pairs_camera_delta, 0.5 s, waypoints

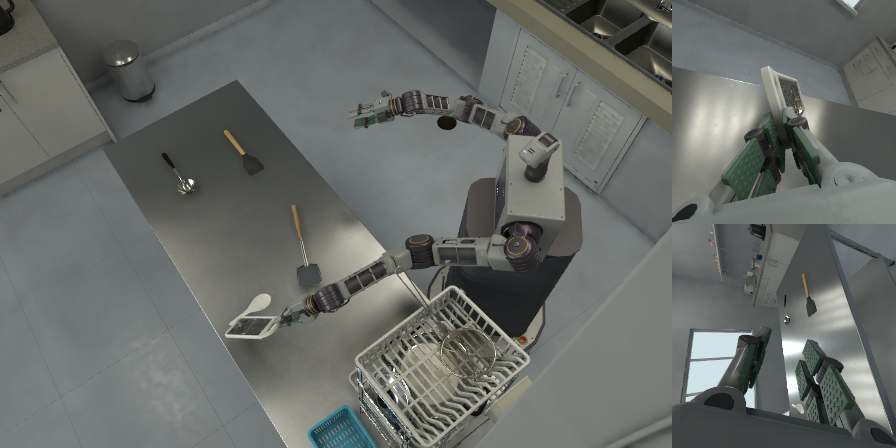R 78 -414 2187, -91 18 38, 41 61 68, 44. L -188 333 1959, -73 40 55, -58 -79 -21, 10. Camera 2026, -5 -52 -85

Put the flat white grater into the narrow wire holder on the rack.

R: position x=+0 y=+0 z=+0 | L: position x=+3 y=-1 z=-11 rotation rx=-0.1 ry=-0.2 rz=+0.1 grip=-10
